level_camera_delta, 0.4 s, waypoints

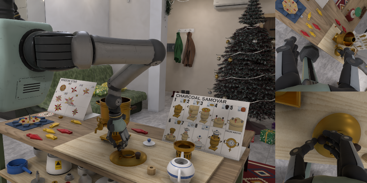R -86 477 1098, 9 99 11, 95 -5 -32, 25, tips 0 -20 145, 23 13 145, 0 23 147, -23 13 145. L -561 6 1260, 29 90 32, 95 -30 -1, 126, tips 0 76 145, 23 -74 147, 0 -74 147, -23 -74 147. Base. Camera 536, 0 19 98, 100 -1 0

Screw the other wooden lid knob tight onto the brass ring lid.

R502500500492484506513t500493500i500511501m500506500r500511501 L500500500500500500500 B500500500
